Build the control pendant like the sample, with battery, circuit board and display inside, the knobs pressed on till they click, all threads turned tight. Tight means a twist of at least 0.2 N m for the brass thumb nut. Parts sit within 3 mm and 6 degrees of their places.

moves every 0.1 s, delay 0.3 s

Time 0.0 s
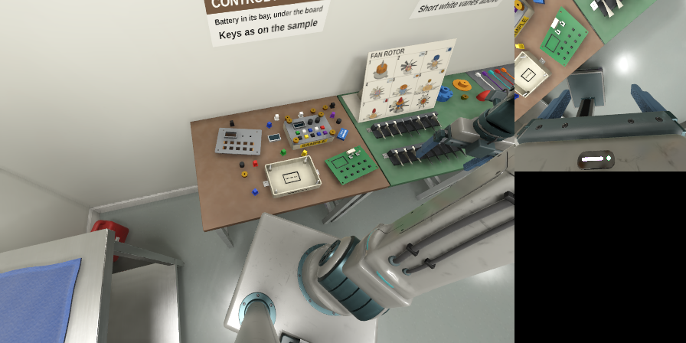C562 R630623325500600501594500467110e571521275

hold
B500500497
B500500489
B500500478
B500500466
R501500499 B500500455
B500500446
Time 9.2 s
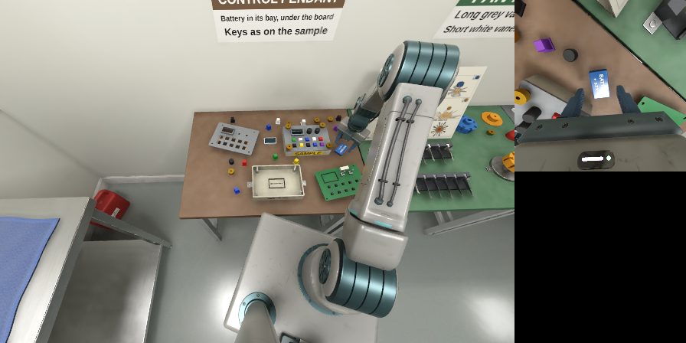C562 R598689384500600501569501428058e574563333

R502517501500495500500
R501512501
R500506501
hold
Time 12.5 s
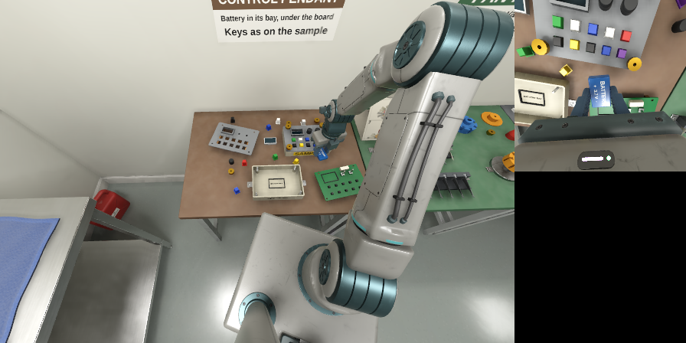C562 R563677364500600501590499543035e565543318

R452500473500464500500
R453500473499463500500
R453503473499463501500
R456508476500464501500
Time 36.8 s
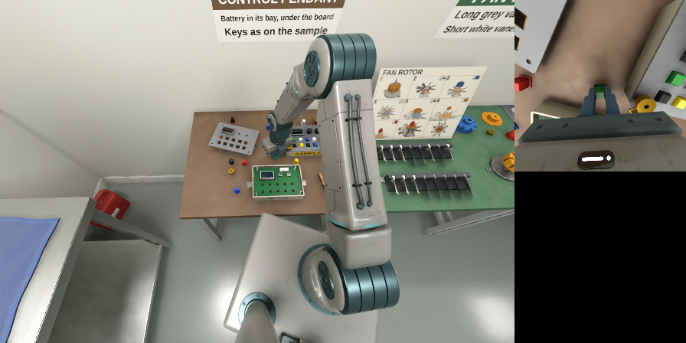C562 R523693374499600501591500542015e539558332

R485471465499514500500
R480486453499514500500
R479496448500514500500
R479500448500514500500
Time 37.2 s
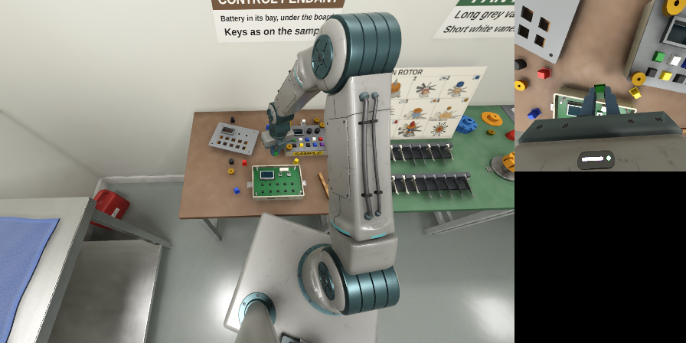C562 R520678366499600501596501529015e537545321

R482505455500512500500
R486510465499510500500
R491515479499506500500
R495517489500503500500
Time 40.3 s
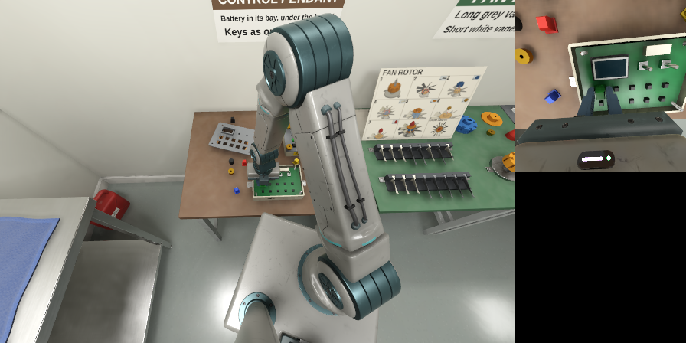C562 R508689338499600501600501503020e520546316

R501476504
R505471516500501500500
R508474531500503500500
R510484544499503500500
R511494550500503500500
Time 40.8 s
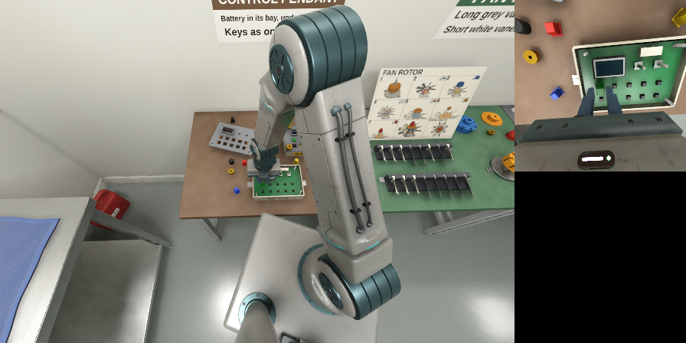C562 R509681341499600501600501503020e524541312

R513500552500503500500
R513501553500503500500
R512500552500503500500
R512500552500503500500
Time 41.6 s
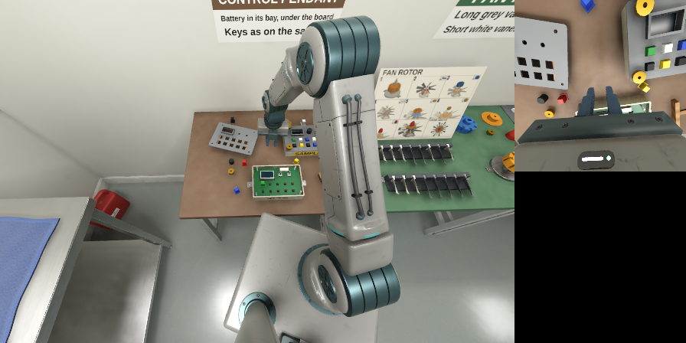C562 R519677383499600500600501494020e534552327

R512500552500503500500
R512501552501503500500
R512504551501503500500
R511509547
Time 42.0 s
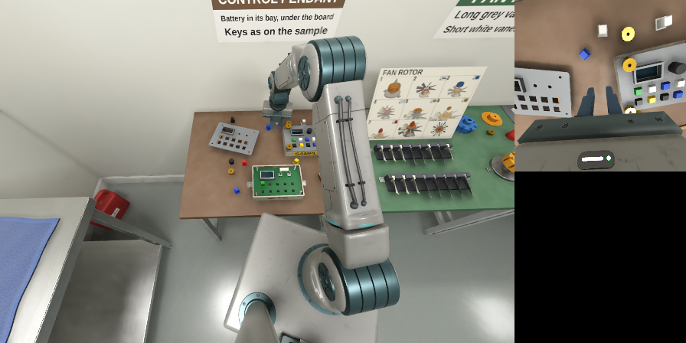C562 R524677405499600500599500490020e537565336

R508518532501502500500
R504524516
R500522506
R500518502
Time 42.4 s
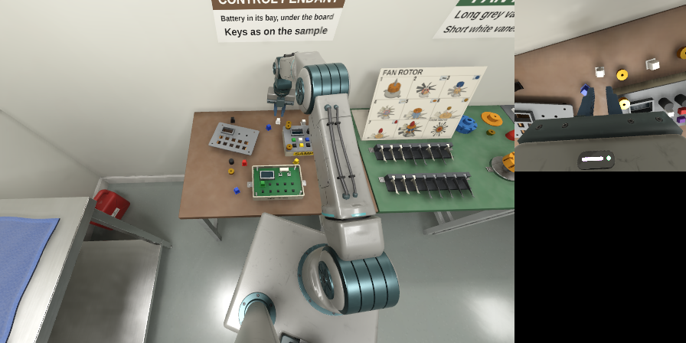C562 R529681423499600500599500486020e539584344

R500510500
hold
hold
R500500500
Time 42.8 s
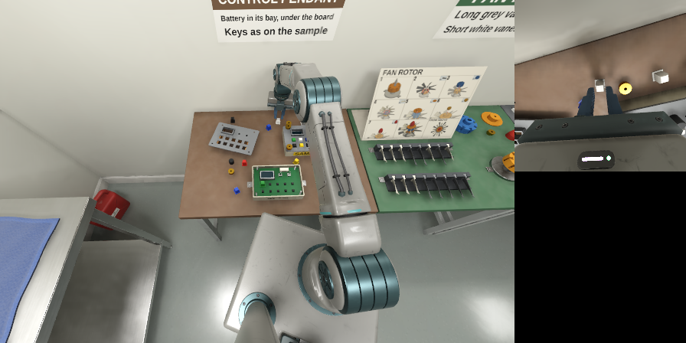C562 R529689424500600500599501486020e539590346

R500501500500500500512
R500505501
R500508502
R500510502
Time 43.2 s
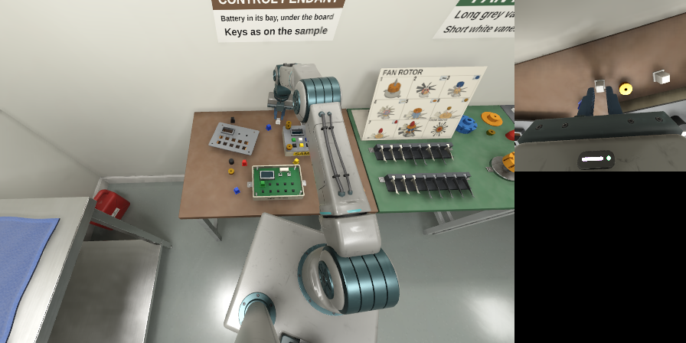C562 R529689424500600501599501486025e539590346

R500509501
R500509499
R500507500
R500504500
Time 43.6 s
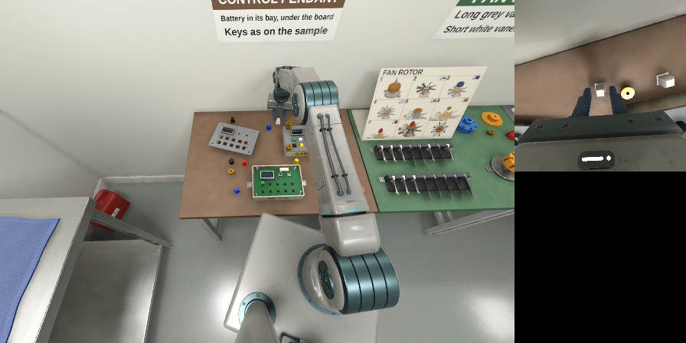C562 R529693425500600501599501486032e539594347

hold
hold
hold
R500500500500500500480
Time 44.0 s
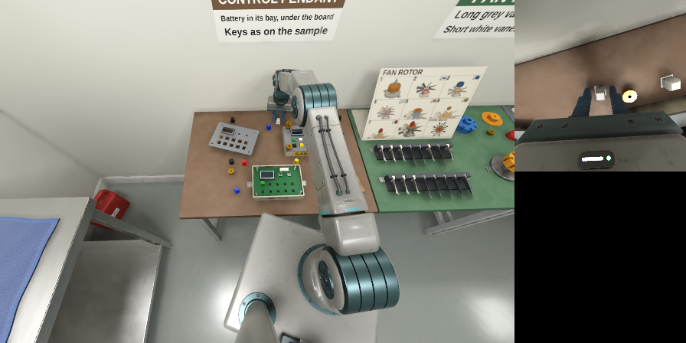C562 R529695425500600501599501486032e539595347

hold
hold
hold
hold
R501500500500500500496
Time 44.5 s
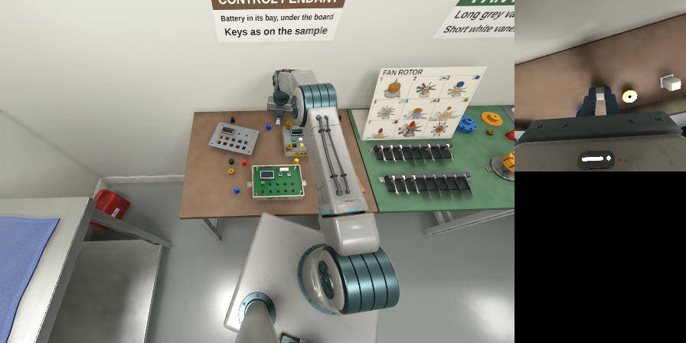C562 R529695425500600501599501486015e539595347

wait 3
R500486500
R499472498
R498460490500498500500
R497459479500497500500
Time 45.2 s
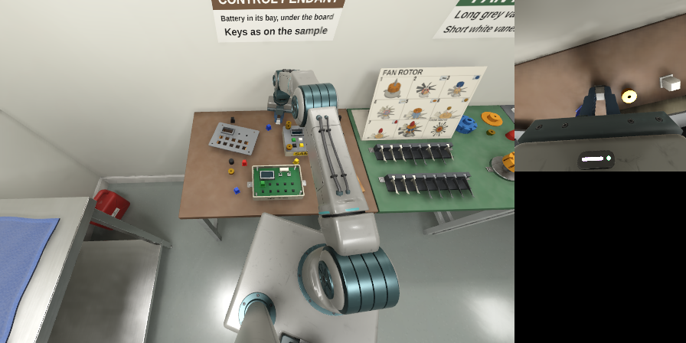C562 R529693425500600501599501486015e539594347

R495470464500497500500
R493486450499497500500
R491496443499497500500
R491499442499497500500
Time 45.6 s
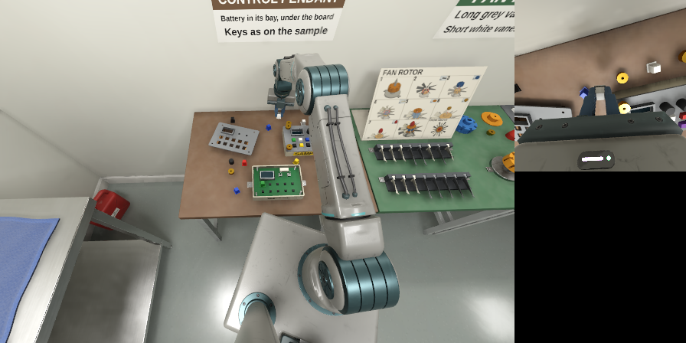C562 R527678417499600501599501489015e539575341

R492500441499497500500
R492500442499497500500
R492500442499497500500
R491500442499497500500
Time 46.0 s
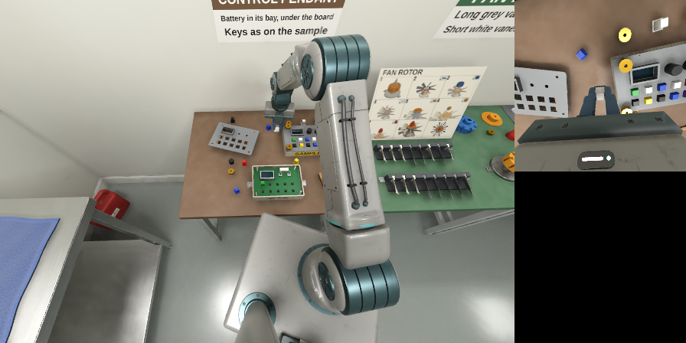C562 R524677393499600501600501493015e537557331

R492500442500497500500
R492499442500497500500
R492499442499497500500
R492500444499497500500
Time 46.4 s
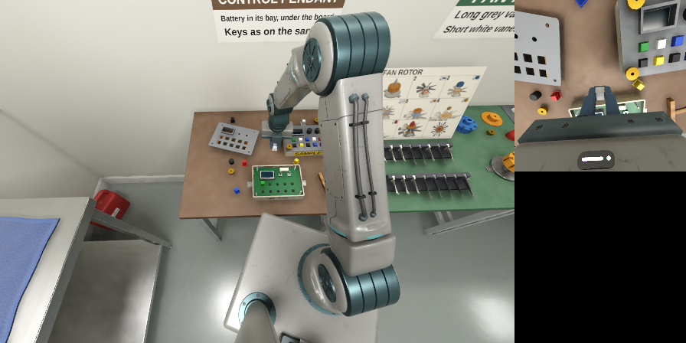C562 R520677369499600501600501498015e534546321

R493505452499497500500
R495510462500498500500
R496515477
R498518488
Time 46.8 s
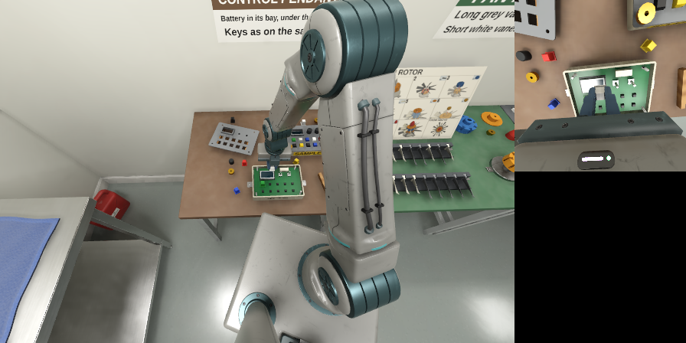C562 R517678346499600501600501502015e531539312

R500516496
R500512499
R500506500
hold
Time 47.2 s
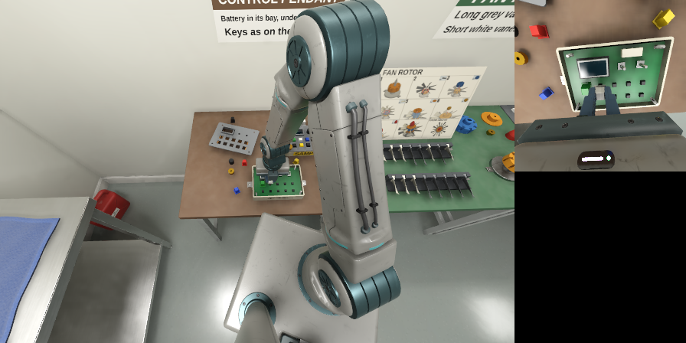C562 R516685339499600501600501503015e527542314

R500500500
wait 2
R500502499
R501503499
R501505499
R500506500
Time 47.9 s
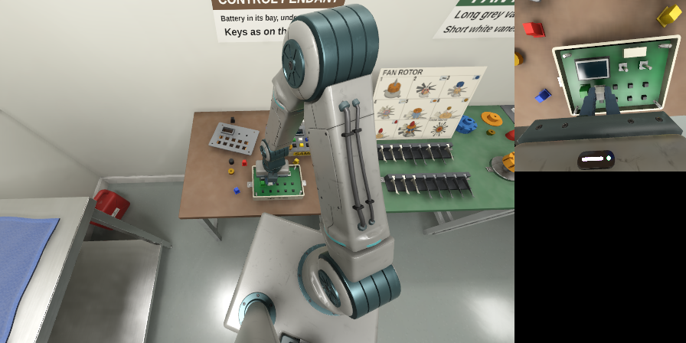C562 R516686339499600501600501503015e526544316

R500506500
R500505500
hold
R500501500
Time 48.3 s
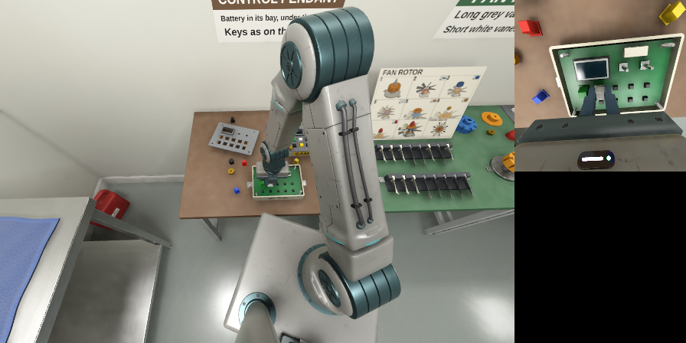C562 R516689339499600501600501503015e526545318

hold
hold
R500501500500500500510
R500501500500500500505
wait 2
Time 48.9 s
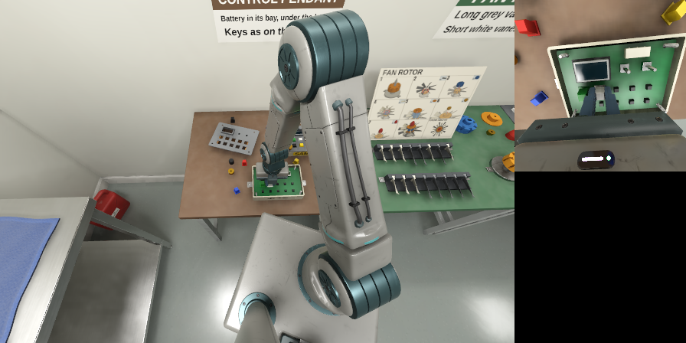C562 R516689339499600501600501503015e525546318

hold
hold
R500487500500498500500
R496474499500496500500
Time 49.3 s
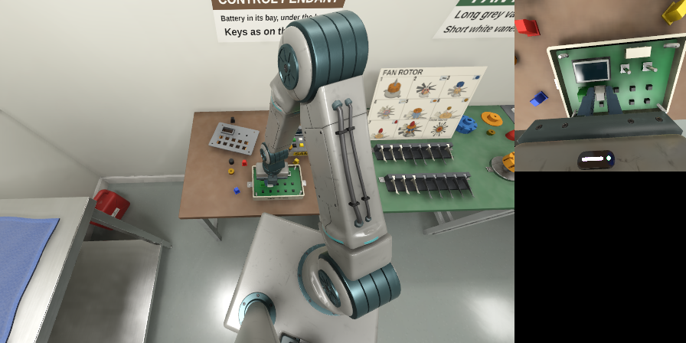C562 R516690339499600501600501503020e525546318

R482469496500490500500
R466474494500484500500
R455484493500481500500
R450494492500481500500
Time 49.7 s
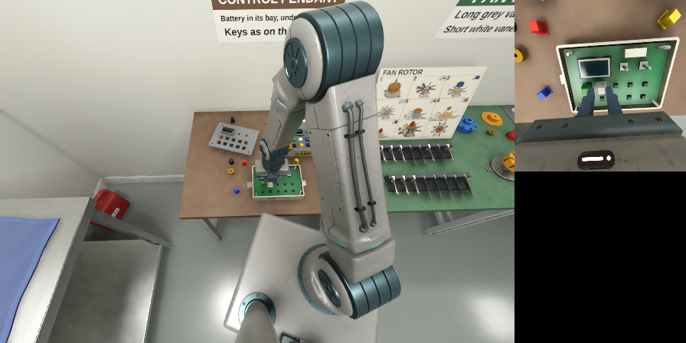C562 R513681338499600501599501510020e526540312

R448502491500481500500
R451507492500481500500
R465516494500485500500
R480525497500491500500
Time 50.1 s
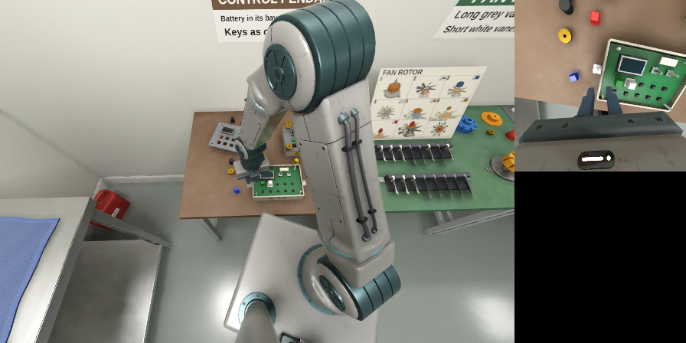C562 R493678335499600501593500537020e517539306

R492526499
R498520500
R501511499500500501500
hold
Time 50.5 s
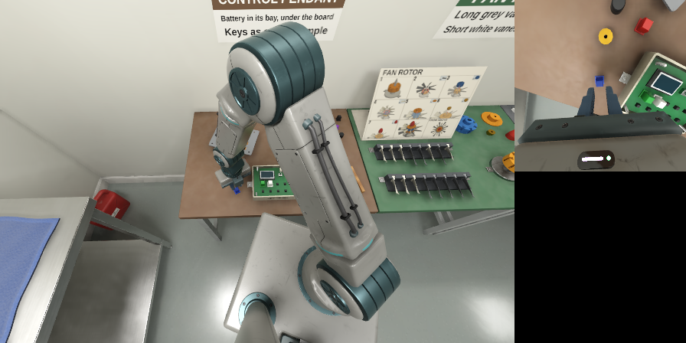C562 R482686333500600500586500551020e508547309

hold
hold
R500504501500502500512
R500508502500504500500
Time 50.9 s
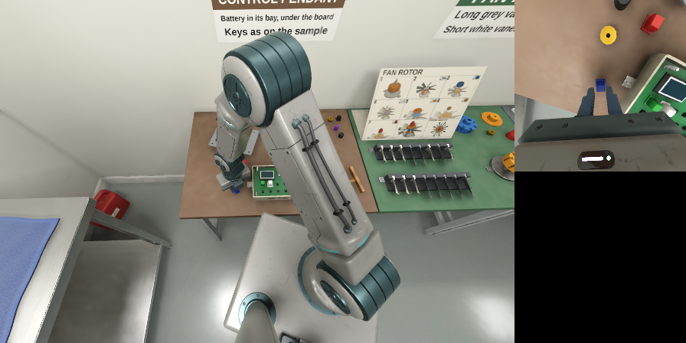C562 R482689333499600500586501551020e507549311

R500510502
R500509501
R501508500
R500507500
R500505500
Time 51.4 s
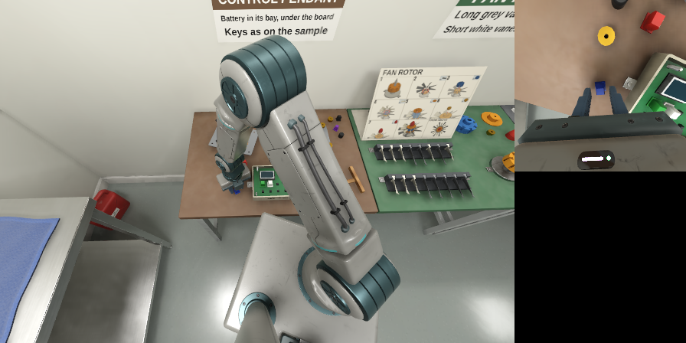C562 R482692333499600500588501547032e505552312

hold
hold
hold
R500499500500500500480
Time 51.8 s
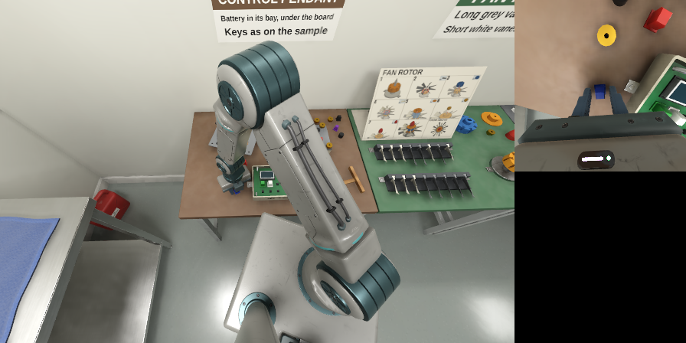C562 R482695334499600500588501548032e504553313

hold
hold
hold
R500500500500500500496
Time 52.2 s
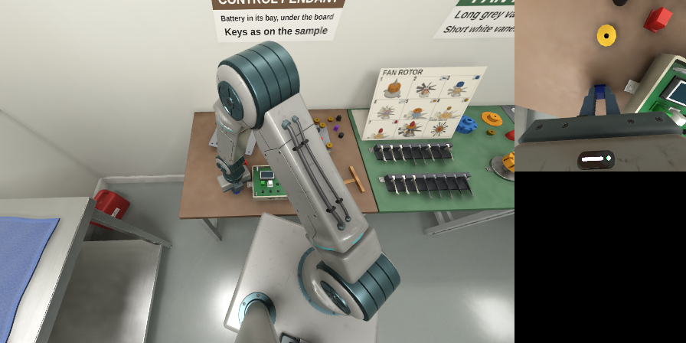C562 R482695334499600500588501548015e504553313

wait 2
R501489500
R502476500500501500500
R506464500500506500500
R514460502500511500500
R529469504499513500500
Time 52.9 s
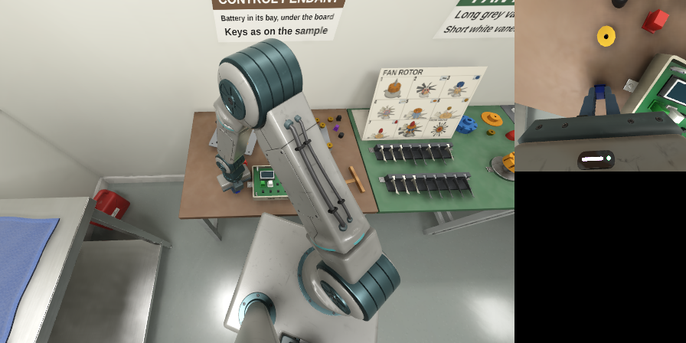C562 R483690334499600501588501547015e507550311

R544483506499514500500
R551494507500514499500
R552498507500514499500
R551500506500513500500
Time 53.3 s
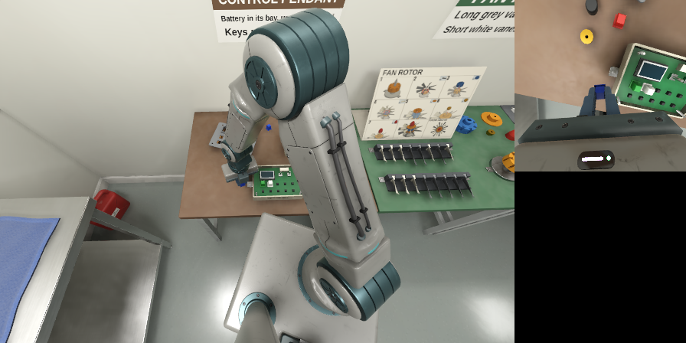C562 R494678335499600500595501531015e518539307

R549502506500513500500
R539506505500511500500
R527511504500508499500
R516515502500505499500
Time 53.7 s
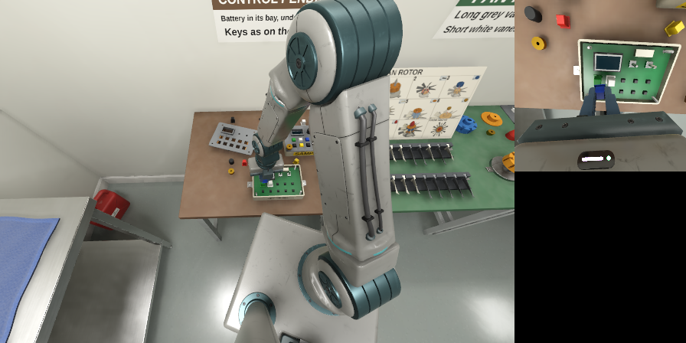C562 R515677338499600500599501512015e529537309

R508517501
R503514500
R501510500
R500505500
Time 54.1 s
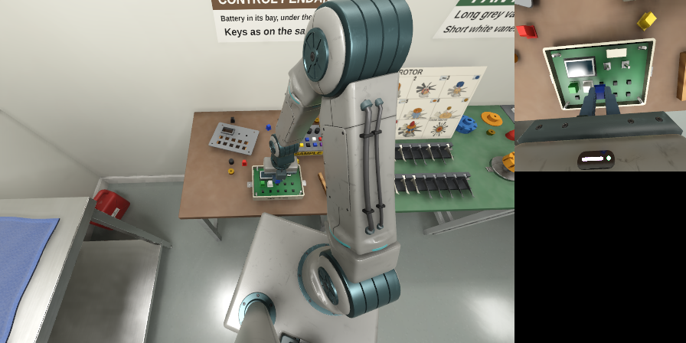C562 R523683339500600500600500503015e532541315

hold
hold
hold
R500501499
